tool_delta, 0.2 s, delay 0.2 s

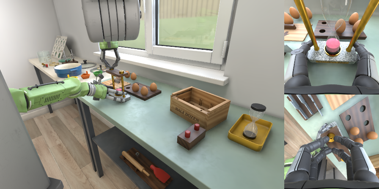R -174 208 817, 0 100 1, 97 0 23, 9, tips 18 -12 145, 18 13 145, -18 6 143, -18 -6 143. L -159 360 791, 66 42 62, 69 0 -73, 103, tips 19 64 149, 18 -55 151, -18 -73 146, -18 79 144. Base. Camera 390, -2 43 90, 100 4 0

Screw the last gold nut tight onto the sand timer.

R506484504499499608491t501508497i500486494m500491496r500508496 L500499500500500500484t500494501i500519501m500526506r500468508 B500500500
